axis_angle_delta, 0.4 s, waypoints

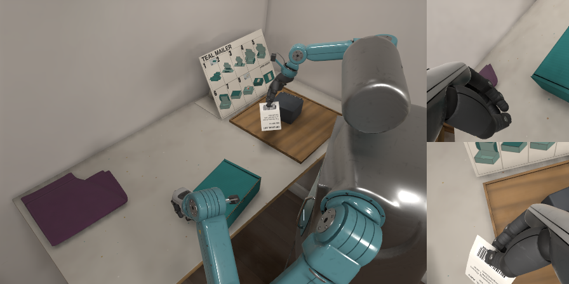R 389 -424 1008, 4 78 -62, 40 -58 -71, 0, tips 17 44 122, 19 54 124, 5 49 123. L 443 184 1014, 7 -3 -100, -88 47 -8, 3, tips 16 -40 123, 21 -56 124, 4 -59 124. Base. Camera 141 678 1818, 30 -68 -67, -91 -41 0

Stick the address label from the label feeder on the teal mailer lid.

right position: 2.0 11.2 -0.6; rotation: 0.23 -0.11 0.97 18.2; thumb: -0.4 1.8 -0.8; index: 0.1 -1.6 -0.7; middle: 0.0 -0.8 -0.4
left position: -2.1 -5.4 -2.0; rotation: 0.10 0.08 -0.99 8.2; gripper: 1.1; thumb: -0.1 0.6 0.2; index: 0.0 -0.4 0.1; middle: 0.0 -0.2 0.0
base: 0.0 0.0 0.0
